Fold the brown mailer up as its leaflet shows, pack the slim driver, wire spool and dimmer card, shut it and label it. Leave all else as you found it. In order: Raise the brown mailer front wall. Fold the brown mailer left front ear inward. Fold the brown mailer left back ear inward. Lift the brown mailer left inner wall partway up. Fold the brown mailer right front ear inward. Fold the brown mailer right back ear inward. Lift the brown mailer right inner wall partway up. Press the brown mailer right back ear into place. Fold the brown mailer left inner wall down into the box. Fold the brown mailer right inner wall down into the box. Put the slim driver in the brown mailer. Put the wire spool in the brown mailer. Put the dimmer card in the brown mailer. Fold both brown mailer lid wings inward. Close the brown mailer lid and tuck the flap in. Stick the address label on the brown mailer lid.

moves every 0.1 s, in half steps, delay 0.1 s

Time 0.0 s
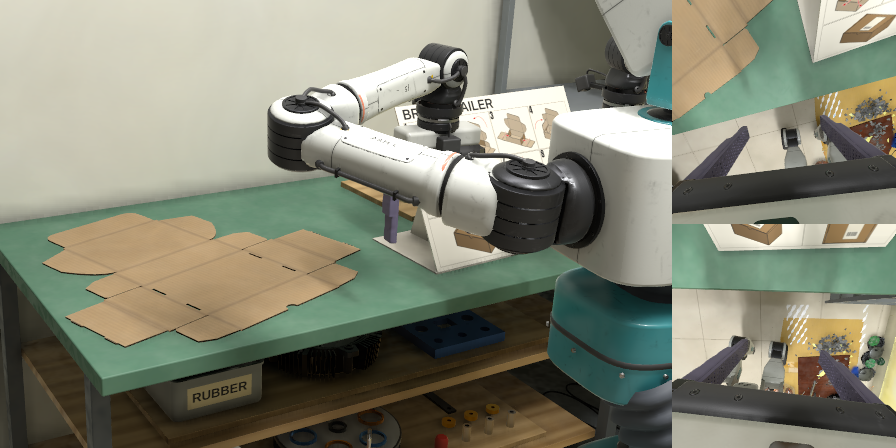C521 R618645645500600500591500542128e690589662 L545650632500600500591500542128e495596578

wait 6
R500490500e500490500 L500490500e500490500
R500476500e500476500 L500474500e500474500
R500460500e500462500 L500460500e500462500
R500450500e500454500 L500452500e502456501
R500448500e498452499 L500448500e502454501
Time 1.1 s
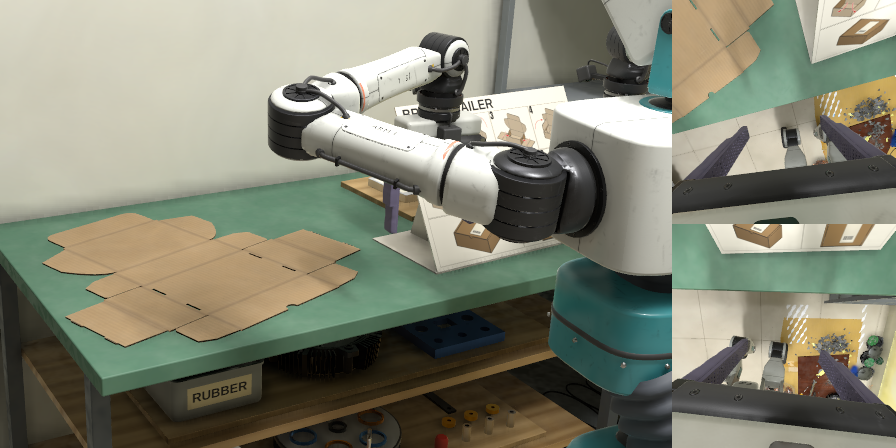C521 R618638645500600500591500542128e690581662 L545644632500600500591500542128e495588578

R500456500e500458500 L500454500e500456500
R500458500e500460500 L500458500e500458500
R500460500e500460500 L500462500e500460500
R500470500e500464500 L500472500e500466500
Re502478501 L500486500e498478499
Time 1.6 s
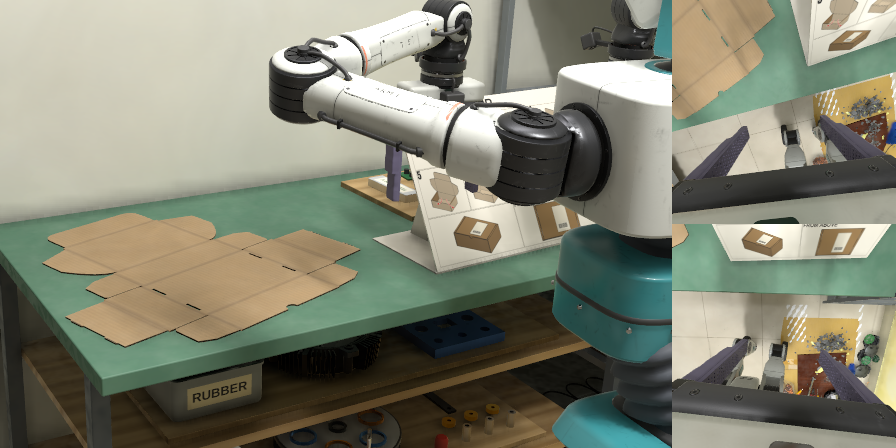C521 R618626645500600500591500542128e690570662 L545631632500600500591500542128e495577578

R500498500
R500500500
L500500500
hold
E501500
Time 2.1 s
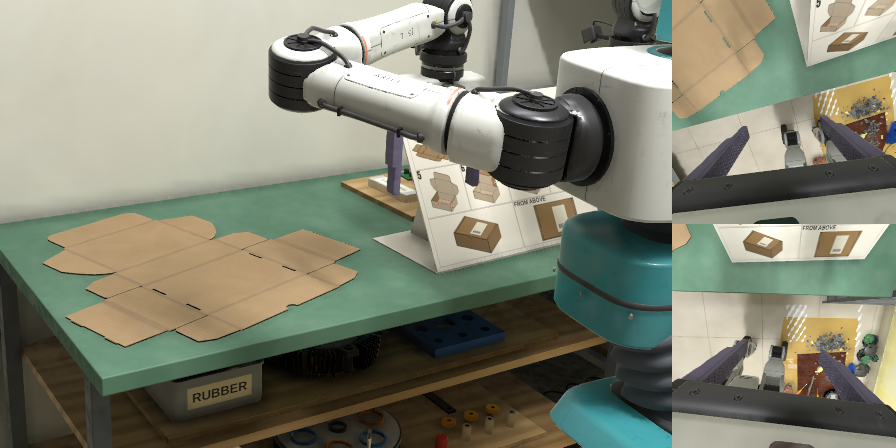C521 R618625645500600500591500542128e690569662 L545631632500600500591500542128e495576578

E514496
E540489
E573481
E605473
E628466
E641463
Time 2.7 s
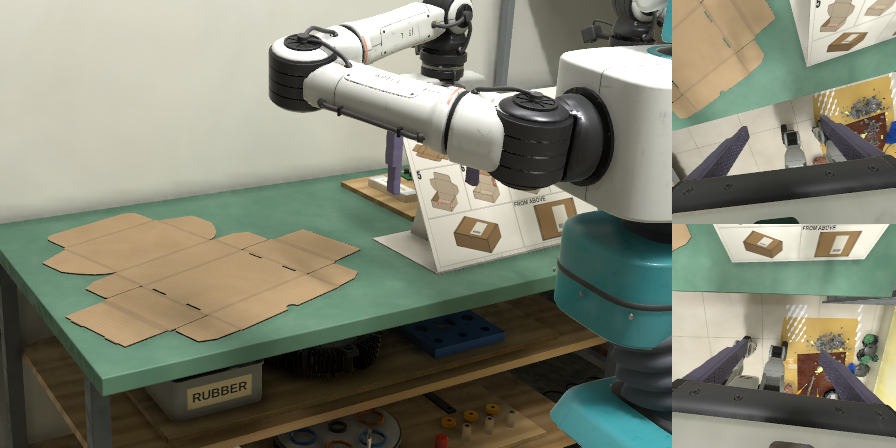C521 R618625645500600500591500542128e690569662 L545631632500600500591500542128e495576578

E641463
E628466
E604473
E570482
hold
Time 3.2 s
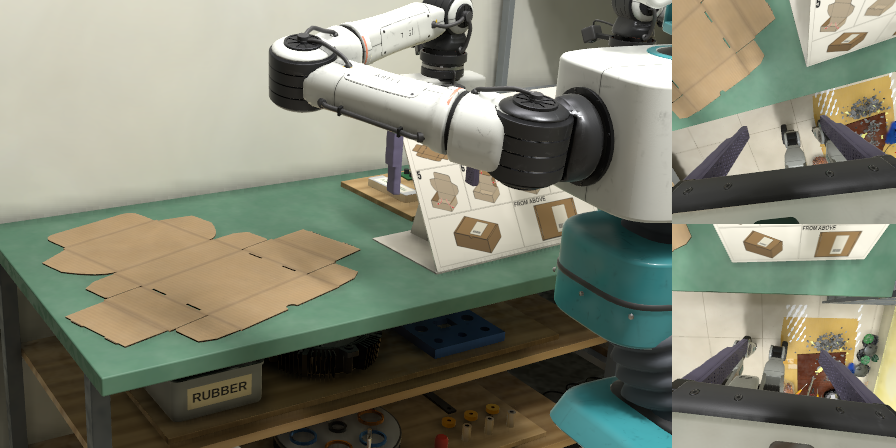C521 R618625645500600500591500542128e690569662 L545631632500600500591500542128e495576578

hold
hold
hold
hold
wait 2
B500500504
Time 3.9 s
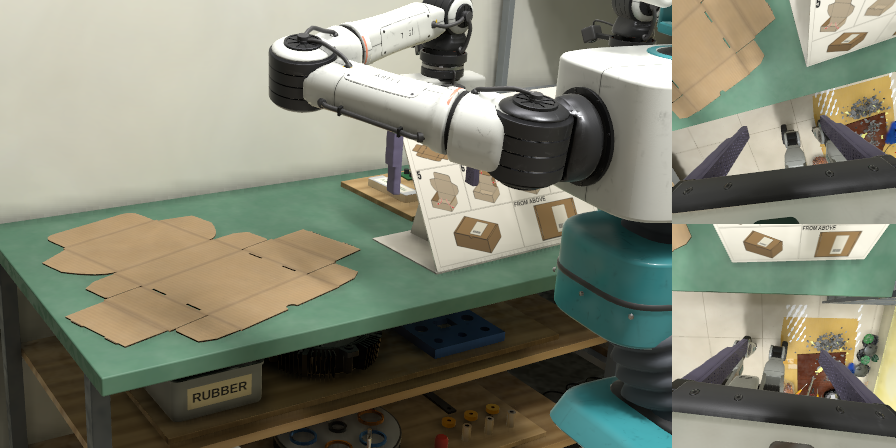C521 R618625645500600500591500542128e690569662 L545631632500600500591500542128e495576578

B500500515
B500500531
R498500499 B500500547
L497500497 B500500558
R498500499 B500500565
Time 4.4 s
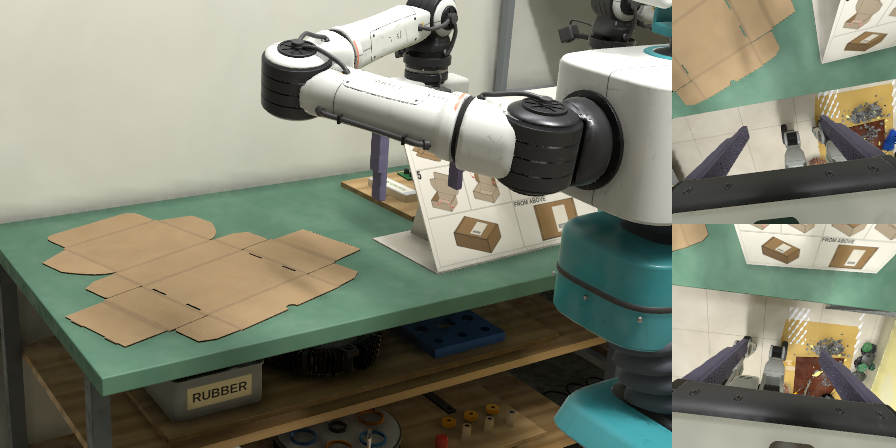C521 R605625644500600500584500554128e675569670 L535631621500600500584500554128e492576560

R498500499 B500500567
B500500565
B500500558
B500500548
B500500534
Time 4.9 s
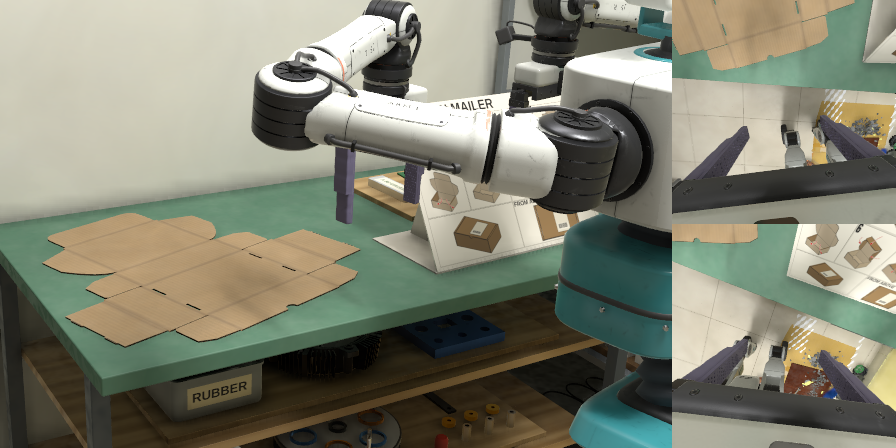C521 R584625638500600500570500572128e646569680 L521631599500600500570500572128e494576530

R502500501 L500500503 B500500517
B503500505
R503500502 B512500504
B525500509
B537500514
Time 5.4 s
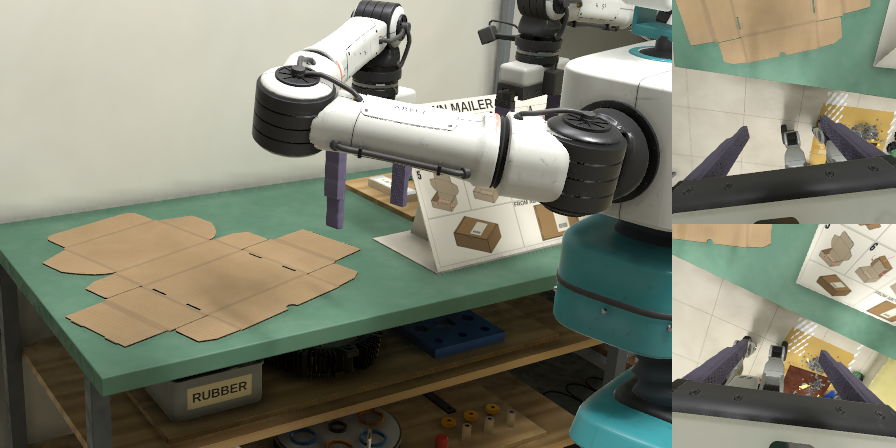C521 R578625639500600500567500575128e637569684 L516630598500600500566500575128e491576528

B546501518
B554501522
R498500499 B559502524
B562502525
B563501525
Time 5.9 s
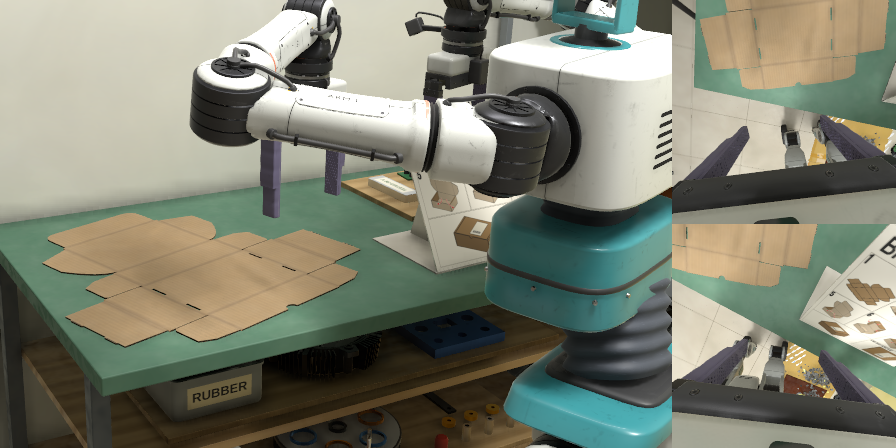C521 R547625655500600500560500580128e603569704 L489631609500600500560500580128e471576537

B562501525
B558501523
B551501521
B543501517
B533501513
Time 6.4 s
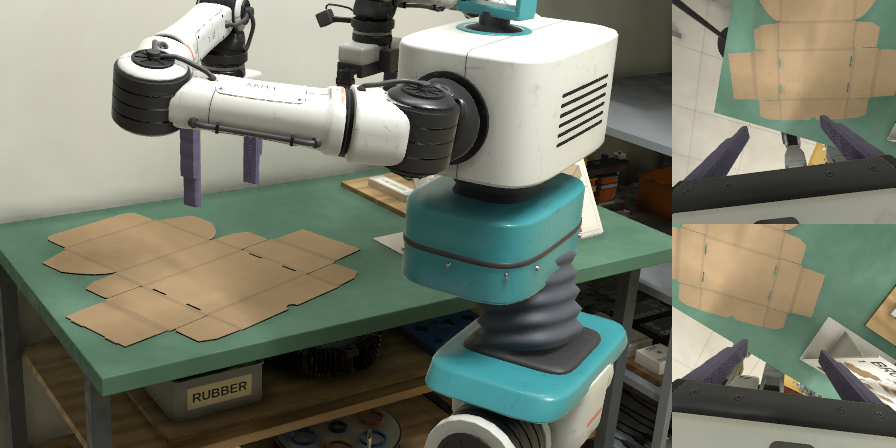C521 R515625668500600499553500585128e567569722 L461631617500600500553500585128e449576544

L503498500 B522500509
hold
hold
R504498499
hold
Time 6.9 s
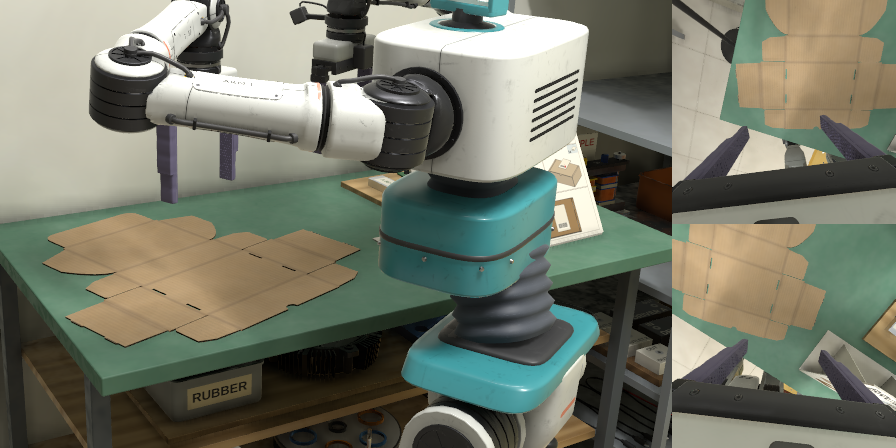C521 R510625670500600500552500585128e560569725 L457630618500600500552500586128e445576545

hold
hold
hold
hold
E490503
E469509
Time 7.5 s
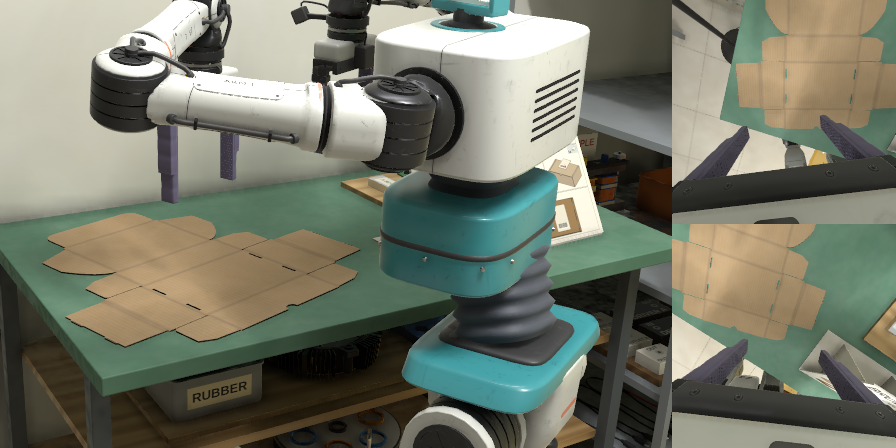C521 R510625670500600500552500585128e560569725 L457631618500600500552500586128e445576545

E439518
E408528
E381536
E360542
E347546
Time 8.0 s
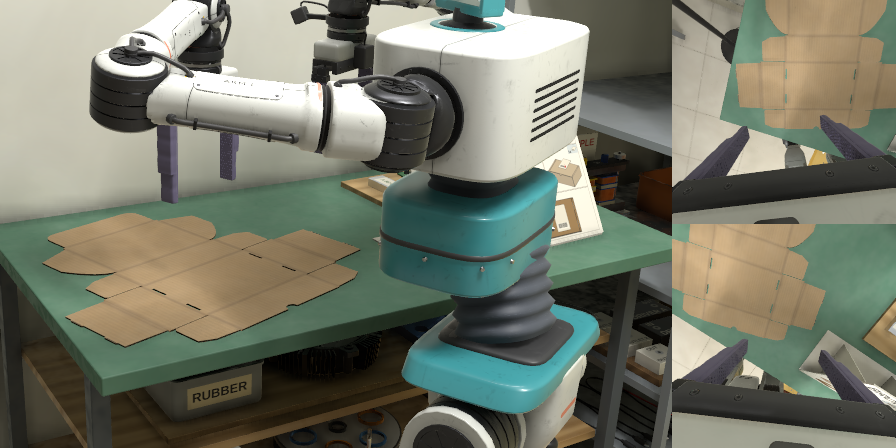C521 R509625670500600500552500585128e560569725 L457631618500600500552500586128e445576545

E341548
E344547
E356544
E376538
E403530
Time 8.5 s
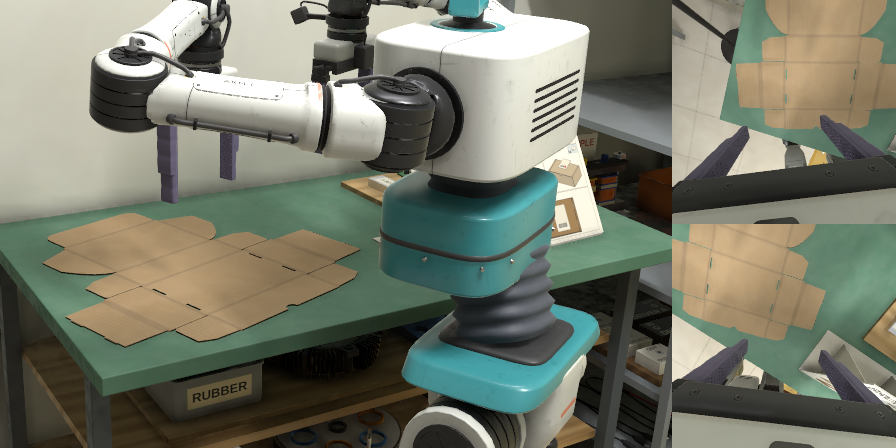C521 R509625670500600500552500585128e560569725 L457631618500600500552500586128e445576545

E435520
hold
hold
hold
hold
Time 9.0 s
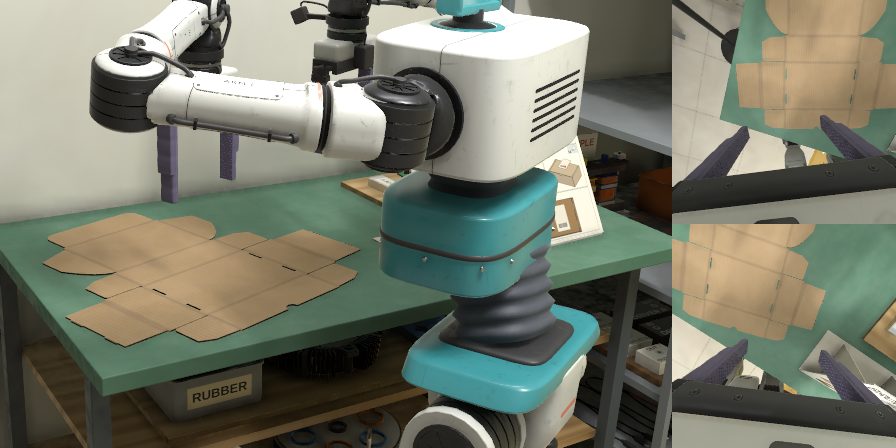C521 R509625670500600500552500585128e560569725 L457631618500600500552500586128e445576545

hold
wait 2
R509496492491514492460 L515512493497496484460
R518492481480528486460 L534526484494490466460
R523486472468544478460 L553536478494484444460
R528478465458558470500 L565536478495478430500
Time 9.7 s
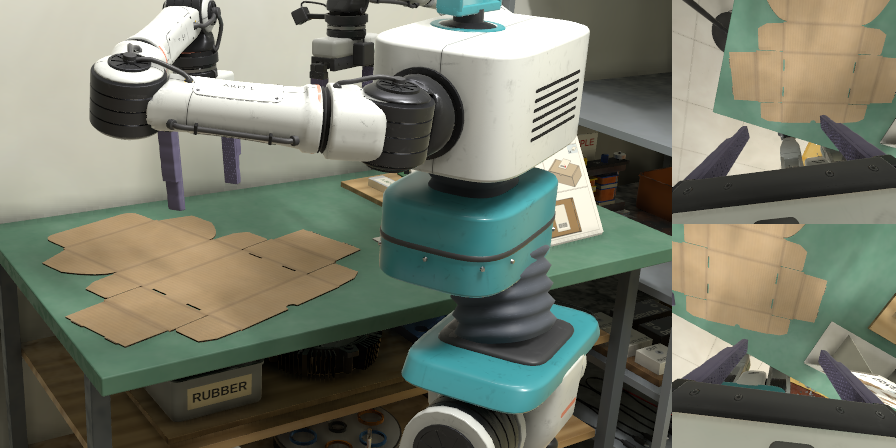C521 R512624667507599489564505577128e562571726 L462634616518598498547494588127e445582543

R522468465454564466460 L566524482495472425460
R514460467456564464460e540516513 L561510494498468425460
R505454475457564463460e540514510 L549496508502462429460
R493452482457562463460e543518510 L534484521503456434460
R482456495459558465460e539520508 L516472534501452441461
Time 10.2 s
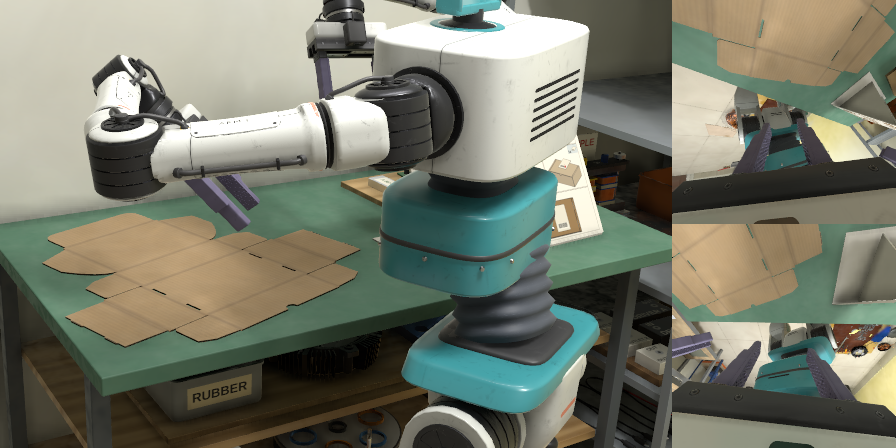C521 R516613659516580442597498524060e573576729 L478638615576564513505475597028e448598533

R474460504461554468460e541518507 L501464544499448448500
R468466512465552469469 L486458554496444450500
R462474520469550471500 L472454562493442453500
R457484527471548472500 L458450568492440457500
R455492534473546475500 L453446570489440457500e511494467
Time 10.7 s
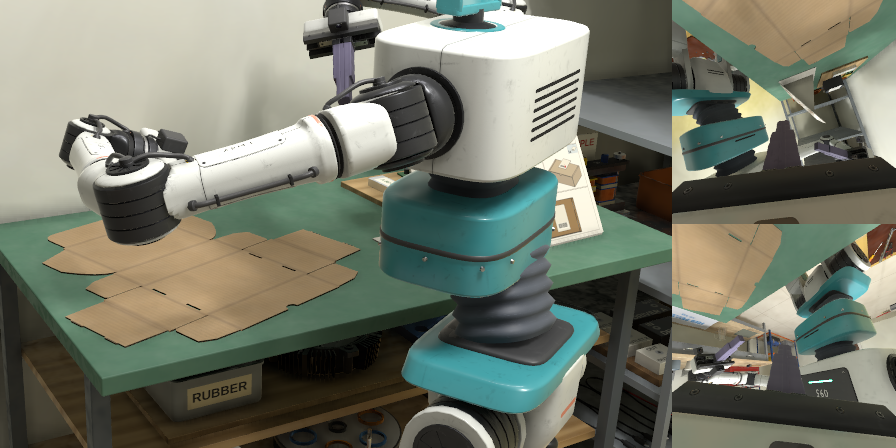C521 R507604662499553415593468479000e582580730 L474627629580526554447489584000e452604523

R454502535477544477500 L450442573486442457500e508488472
R452508536480542477500 L445440571485442455500
R452516536483540480500 L447440567485444452500
R451522535484540482500 L449440563485446452500
R451524532484538482500 L454442556485448449500
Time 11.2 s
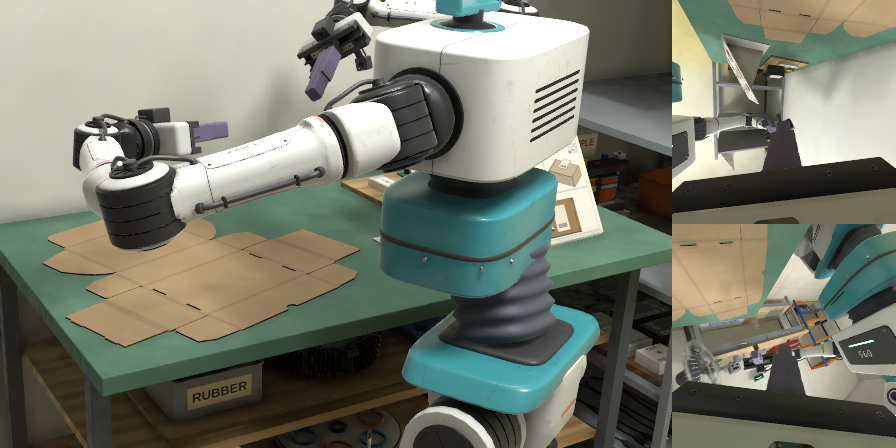C521 R494606672473538412569444454000e588584730 L460611648547508588415530543000e453601518

R451524529484536482500 L458446547485450447500
R449524526484536482500 L461454537487452445500
R447522522483534483500e501502502 L463462527488452447500
R446516518480534483500 L464478513488450447500
R444512512479534482500 L463494500485450447500
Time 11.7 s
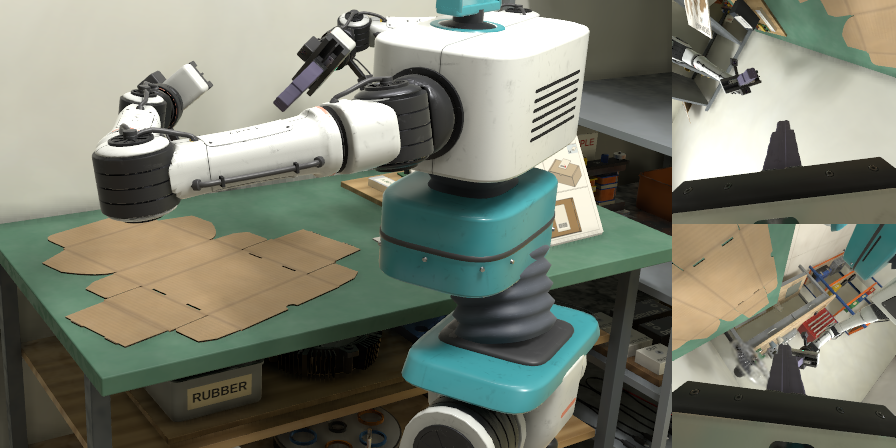C521 R480612679450531419540426447000e588586730 L448598659506507600433574499000e452587517

R441508506473536478500 L470512489481450448500e499414508
R437502507468538475500 L481528485479450449500e499426517
R433498508459540472500 L499544480478454450500
R429492506454542468500 L510550475476458452500
R433490505450542467500 L519554470475462459500
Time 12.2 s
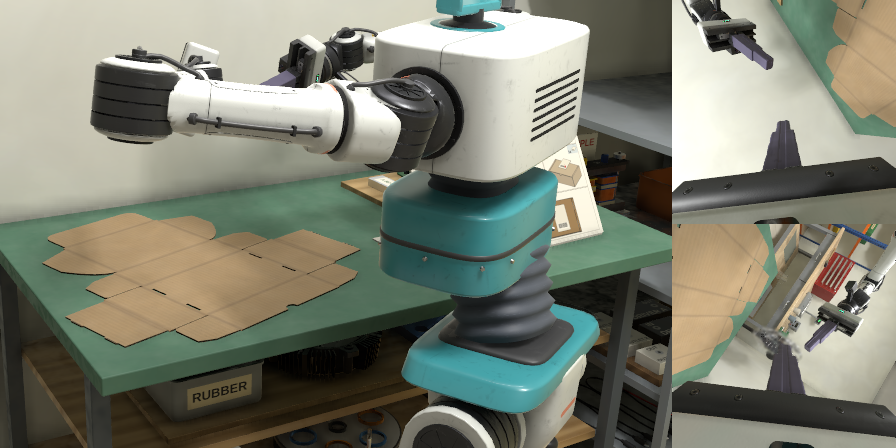C521 R462614681430522432503406466000e583587730 L444605655470531590485592464000e452569522

R439492506449540465500 L524554466475464466500
R444496509447538467500 L525552465477468470500
R450498512447538467500 L524550466478472474500
R456506517447538464500 L523546469477474477500
R462510520447538464500 L526544469477476480500e498472544
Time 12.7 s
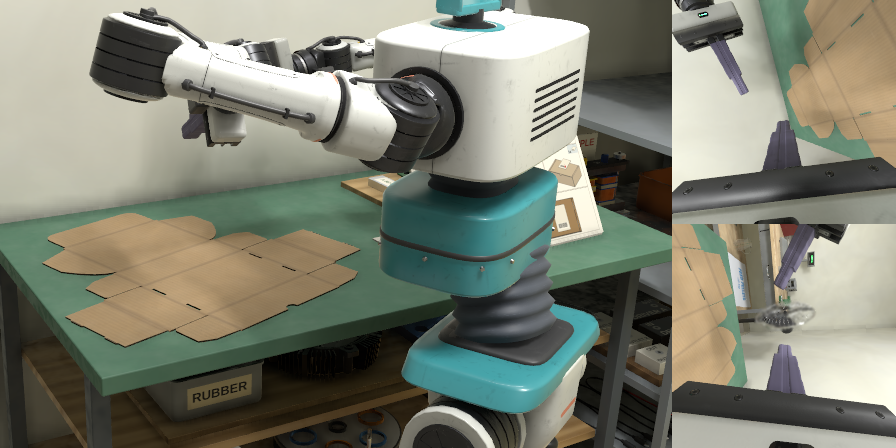C521 R447612684415519451468408521000e576584730 L450619645459559569526580446000e450561532

R469516522447538464500 L530544471479480482500e501474544
R476522524449538462500 L532542472480482483500
R480528526450540464500 L533538474478484484500
R487532527452542463500 L534538475478484484500
R495538525452542463500 L540536479480486483500
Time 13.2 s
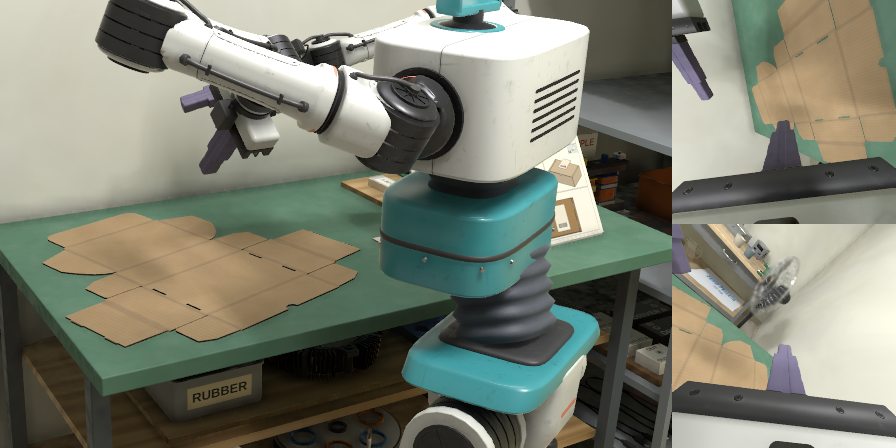C521 R439619690409531472459446573000e569574728 L459631638459578548548563439000e450556544

R500540521453542464500 L544534480481488485500
R508544512453542464500 L547532483481490485500
R514546504452544463500 L551530485480490483500
R517548496452544463500e471468482 L555528487481490482500e505494549
R522548489454542463500e474486488 L558528487481492482500
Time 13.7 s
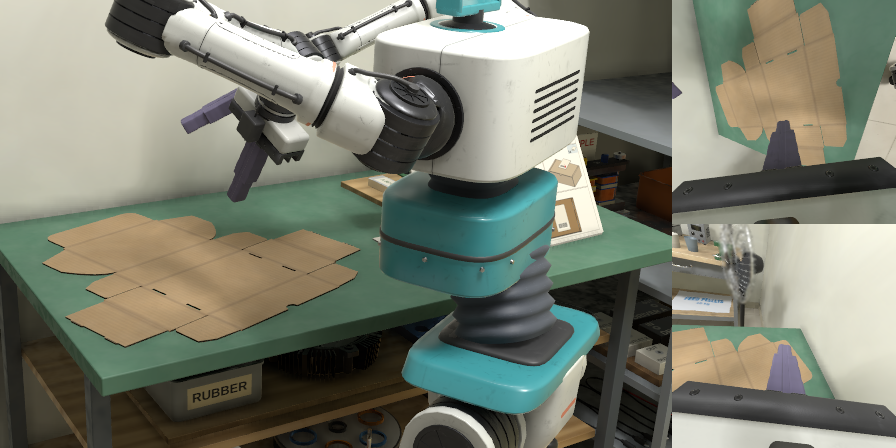C521 R441630694416553489486498599000e562564724 L472640633468591528564542435000e451555558

R528546478454542463500e477498491 L563526487481494482500
R535546464454542463500 L567524492482494479500
R542540450456536462500 L567518495484494479500
R547532441459526462500 L564514495486496481500
R552522431460520463500 L561510497487498482500
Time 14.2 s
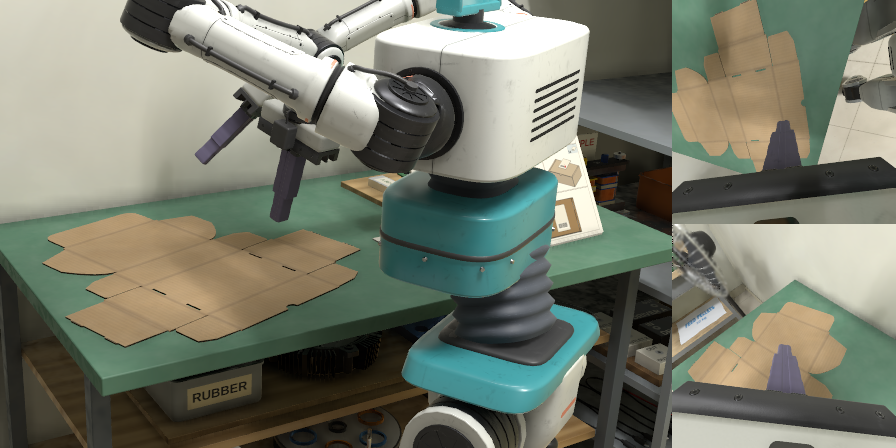C521 R451642685436576489529537588000e556563722 L489646630484598511573519435000e453557570

R555518423460516463500 L560510498490498482500
R557518419461512465500e486508496 L560510498490496482500
R552516426465510466500 L556508497490496485500
R532508454479506479500 L533504498494498490500
R511502485491502492500 L511500501
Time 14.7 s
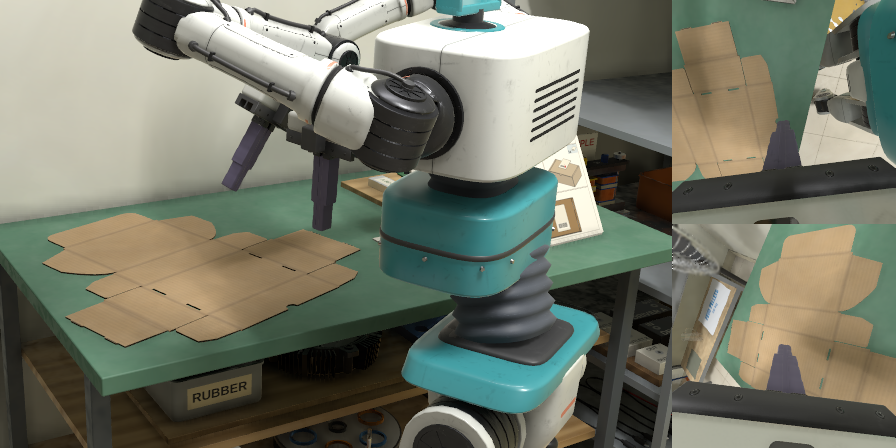C521 R465647665460586469555550568000e554564721 L505648629499600500577501436000e454561578

hold
hold
R498528501 L497530500
R498558501 L497562500e499526514
R497588503 L497590503e500542524
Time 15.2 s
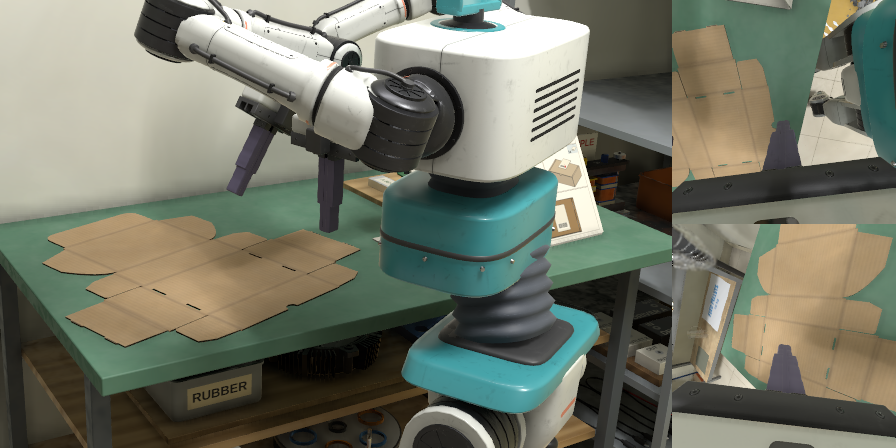C521 R465651664461586467555550566000e552568721 L505653629500600500577500436000e454565580

R497602503 L495606504501502502500e500554527
R500600500 L491602505
R501586502e478536493 L490582506
R501560502e479524491 L492556507
R500538500 L497536503
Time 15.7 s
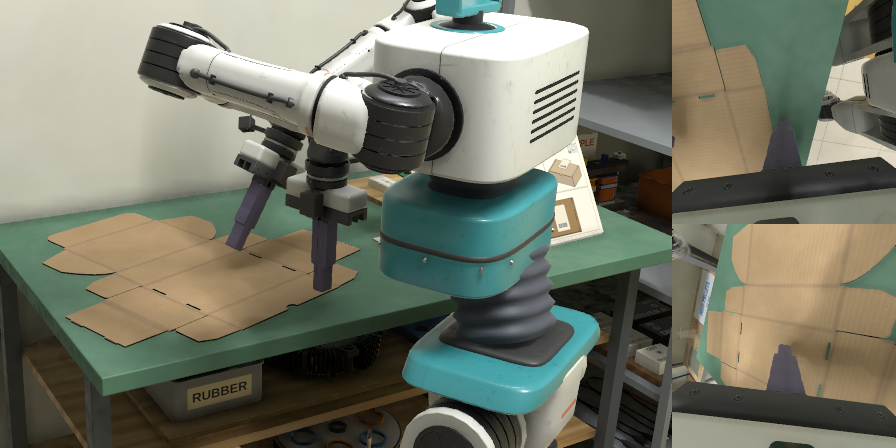C521 R465676665462586467555550566000e546579720 L503678631500600500576500435000e454578585

R500524500 L498522501
R498518501 L500516500
hold
hold
R498512501 L495504504
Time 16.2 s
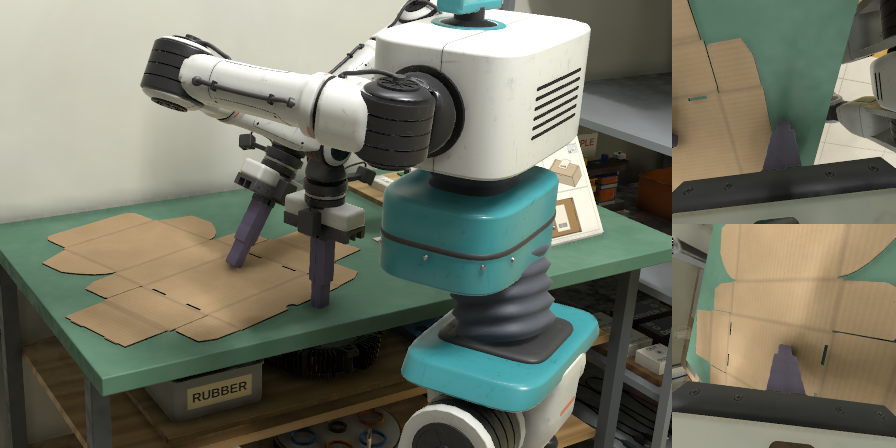C521 R465680665461586467555551566000e545581719 L503682631499600500576501435000e454580586

R498516501 L492502507
R498516501502502499500 L488502511
L486502512
L486502512
L484502512
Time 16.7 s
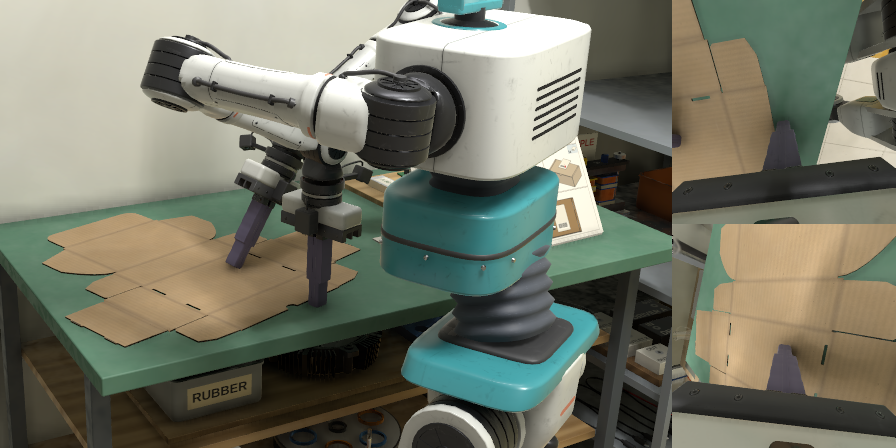C521 R465680665461586467555550566000e545581719 L502682632500600500576500435000e454580586

L489502509
L490500506
L490496506
L492490507
L492484507
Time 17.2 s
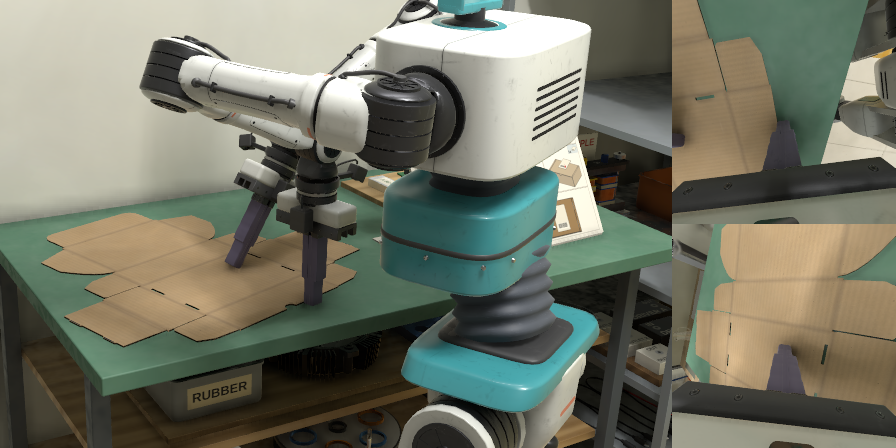C521 R464680665460586467555551566000e545581719 L500681633500600500576500435000e453580585

L492478507
L491474508
L489470512
L486468515
R504516499 L483468514
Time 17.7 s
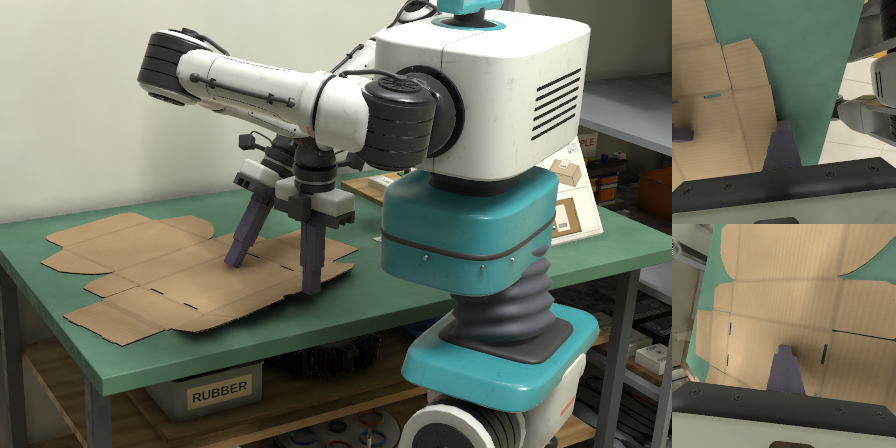C521 R464680665460586468555551566000e545581719 L499675635500600500576500435000e453576584

L491478505
L496488498
L500506476
L499524450
L483542435
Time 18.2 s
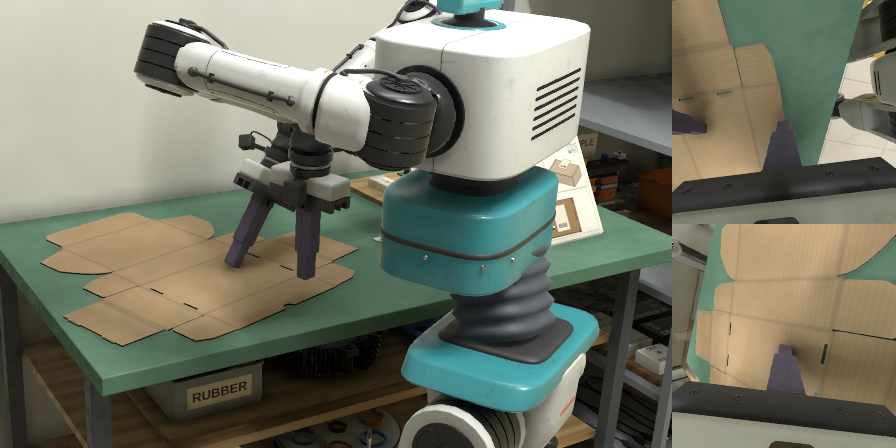C521 R464680665460586467555551566000e545581719 L497673632499600500576501435000e451575579

L465550435e478516445
L457538450e484506451
L458518470e489500460
L472504490
L486498502
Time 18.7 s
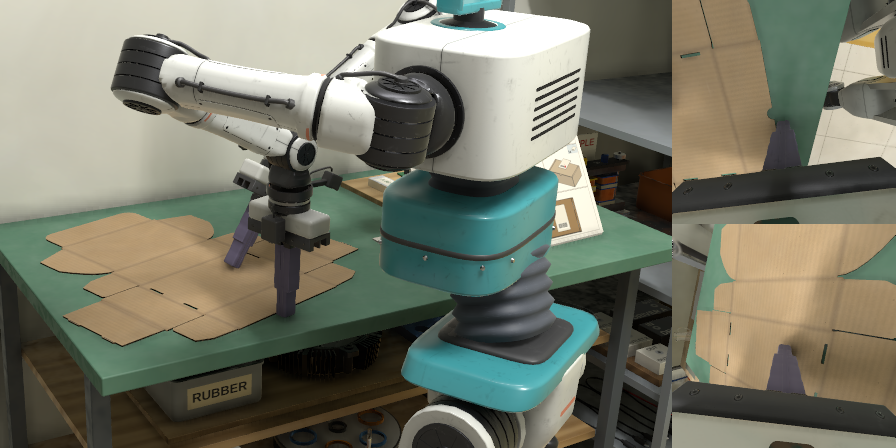C521 R464680665460586468555551566000e545582719 L488682619500600501576501435000e447577568

L491486505
L491476505
L489470509
L486466512
L482464519
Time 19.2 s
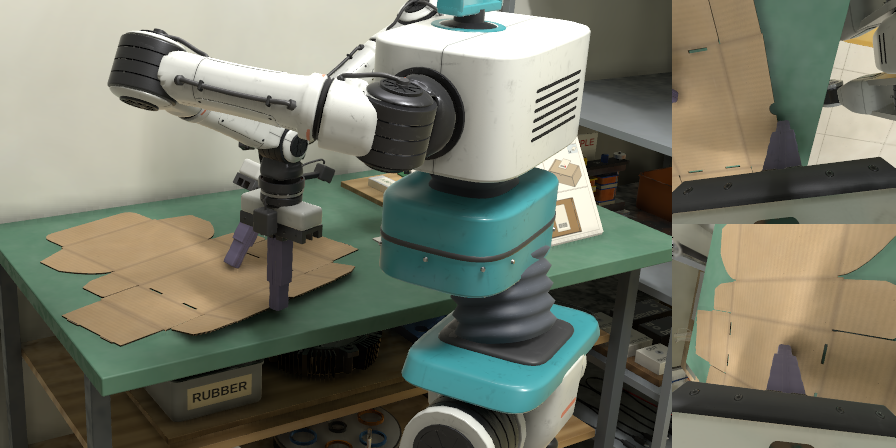C521 R464680665460586468556551566000e545582719 L487676620500600500576500435000e447573566

L482466519
L479470518
L475472520
L469478525
L465486530
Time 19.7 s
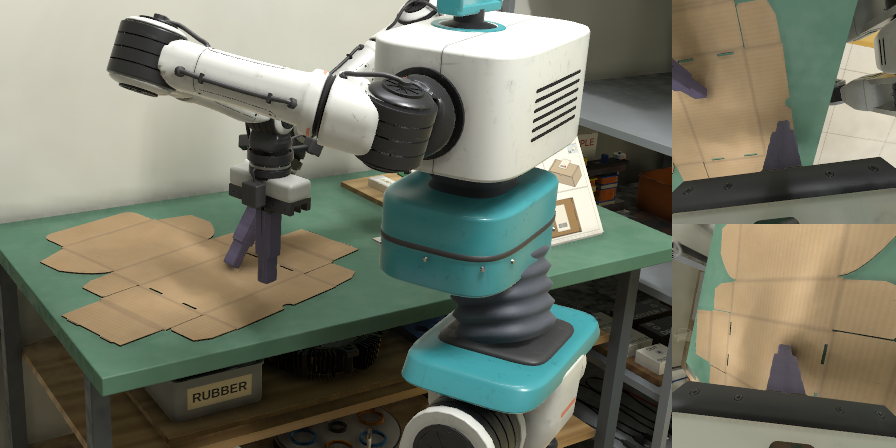C521 R464680665460586468556551566000e545582719 L481667625500600500576501435000e448570565

L464500532
L465512530e502506514
L466518527
L464522529
L465528530500500500500
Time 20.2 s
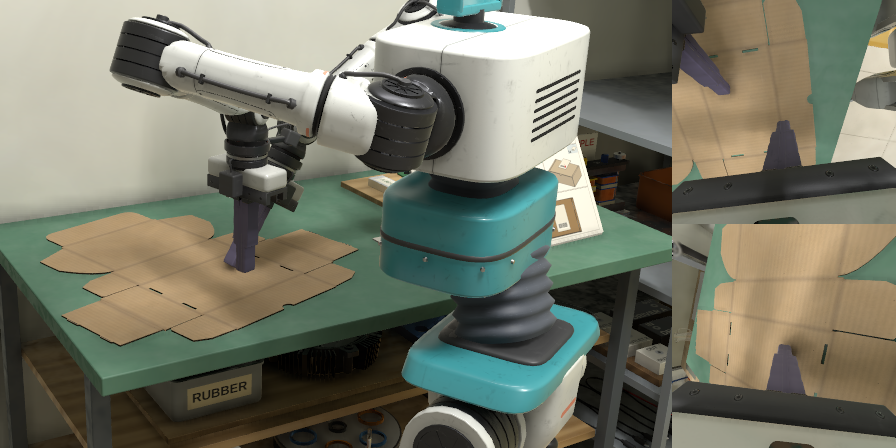C521 R464680665460586468555551566000e545582719 L471669633500600500576500435000e448573568

L470532526
L476536521
L482536516
L489528509
L494514502
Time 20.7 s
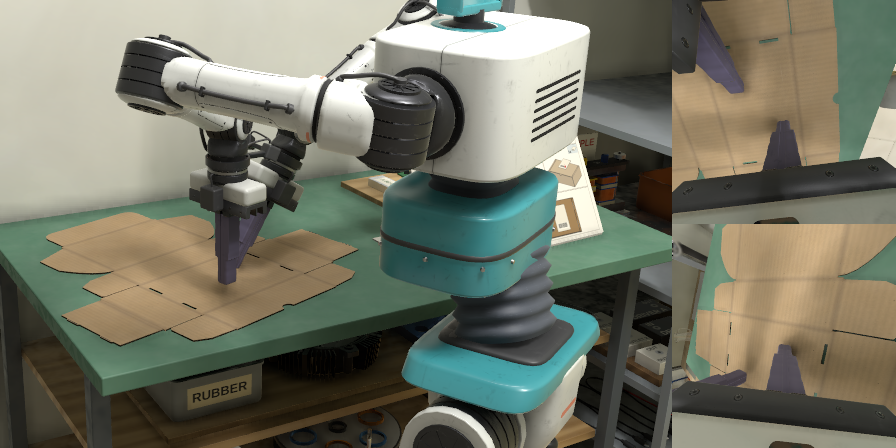C521 R464680665460586468555551566000e545582719 L464678639500600500576500435000e448579573

L505488496
L512462487e499466487
L516452467
L515456447
L512470426
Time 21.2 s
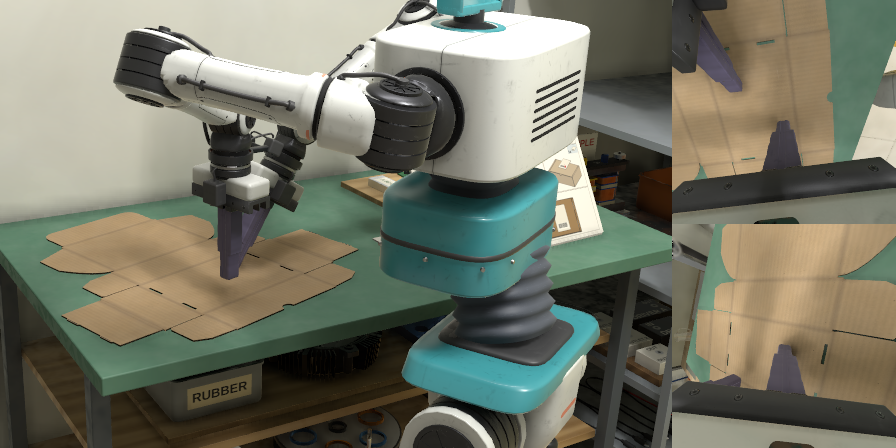C521 R464680665460586467555551566000e545582719 L467671634499600500576501435000e447572566

L509484410
L500502412
L491514423
L486518430e500502433
L486520430e504502438
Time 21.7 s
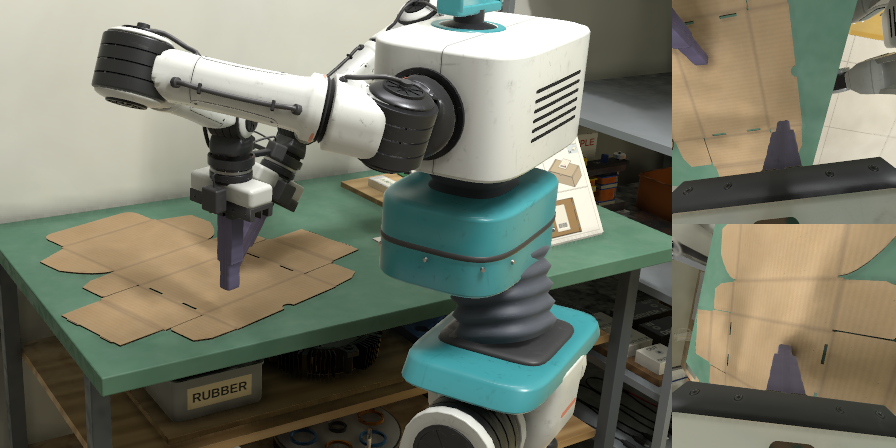C521 R464680665460586468555551566000e545582719 L468669611500600501576501435000e446571544

L488520428
L488518434e509518428
L491512460e506518452
hold
L500500500
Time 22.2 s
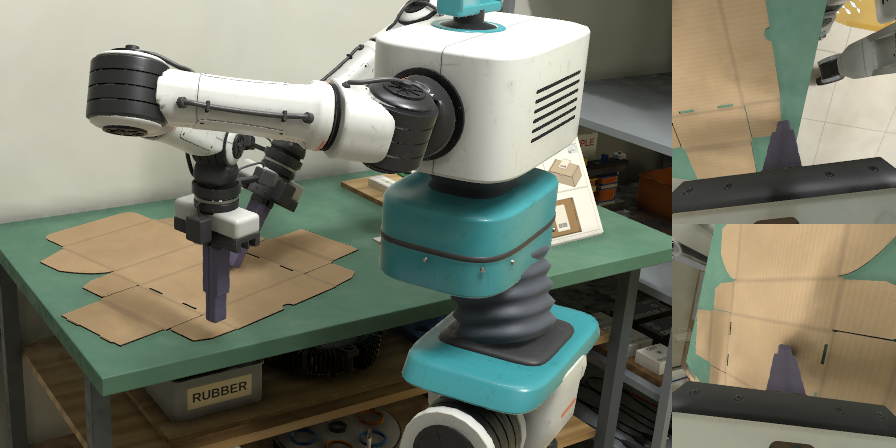C521 R464680665460586468555551566000e545581719 L465673596500600501576501435000e448574530

hold
L501500504
L516502518
R504518499 L539502535
L564502558
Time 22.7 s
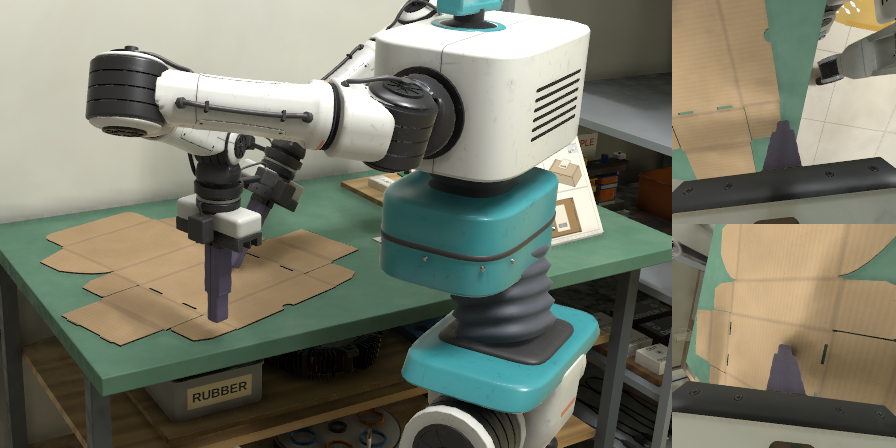C521 R464680665460586468555551566000e545582719 L468673599500600500576500435000e447574536

L583504577e490504617
R506520500 L589504584e501502632
L592502584
L591502583
L584508578
